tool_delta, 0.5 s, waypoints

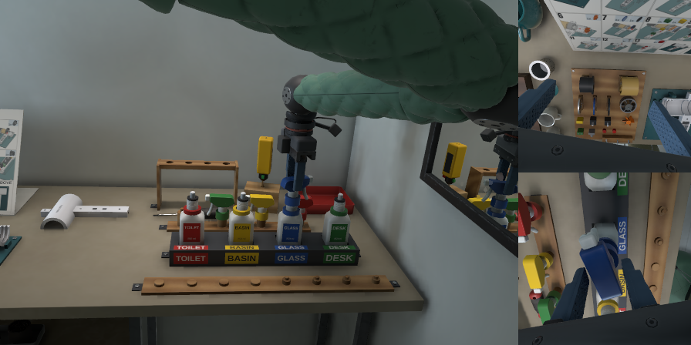R 108 381 966, 0 100 0, 29 0 -96, 40. L -959 276 1050, 0 100 0, 100 0 -8, 110. Base. Camera 1383, 2 35 94, 100 -7 0

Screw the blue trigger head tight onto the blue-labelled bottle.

R500500469501500426500 L500500500500500500500 B500500500
